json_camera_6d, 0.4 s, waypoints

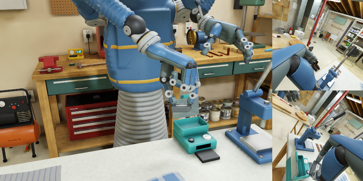R 167 30 862, 12 98 17, 91 -4 -40, 19, tips 26 43 198, 28 105 200, 11 72 101, -18 69 90. L 400 -170 1046, -21 83 -51, -96 -9 25, 154, tips 26 17 196, 37 -167 199, 7 -168 200, -22 -169 194. Camera 537, -3 -93 -36
{"right": {"position": [0.167, 0.030, 0.862], "rotation": [0.387, -0.201, 0.900, 0.914, -0.041, -0.403], "gripper": 0.019, "thumb": [0.026, 0.043, 0.198], "index": [0.028, 0.105, 0.200], "middle": [0.011, 0.072, 0.101], "ring": [-0.018, 0.069, 0.090]}, "left": {"position": [0.400, -0.170, 1.046], "rotation": [-0.167, -0.549, -0.819, -0.963, -0.087, 0.254], "gripper": 0.154, "thumb": [0.026, 0.017, 0.196], "index": [0.037, -0.167, 0.199], "middle": [0.007, -0.168, 0.200], "ring": [-0.022, -0.169, 0.194]}}

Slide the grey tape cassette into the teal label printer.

{"right": {"position": [0.205, 0.030, 0.892], "rotation": [-0.070, -0.353, 0.933, 0.997, -0.061, 0.052], "gripper": 0.004, "thumb": [0.027, 0.057, 0.195], "index": [0.030, 0.092, 0.197], "middle": [0.011, 0.071, 0.102], "ring": [-0.018, 0.068, 0.090]}, "left": {"position": [0.400, -0.170, 1.046], "rotation": [-0.168, -0.549, -0.819, -0.963, -0.086, 0.255], "gripper": 0.154, "thumb": [0.026, 0.017, 0.196], "index": [0.037, -0.167, 0.199], "middle": [0.007, -0.168, 0.200], "ring": [-0.022, -0.169, 0.194]}}
